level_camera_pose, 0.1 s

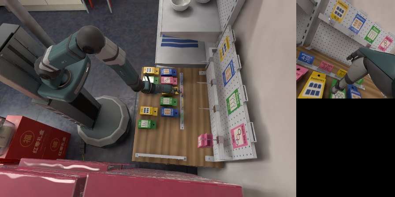R 84 871 431, 49 86 13, 86 -44 -26, 68, tips 15 -9 124, 15 103 125, 6 43 74. Base. Camera 981, -7 91 41, 100 7 0
R521718358549586513586456474068t500500500i500500500m500500500 B500500500

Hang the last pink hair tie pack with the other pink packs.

R518721374528595516595475484068
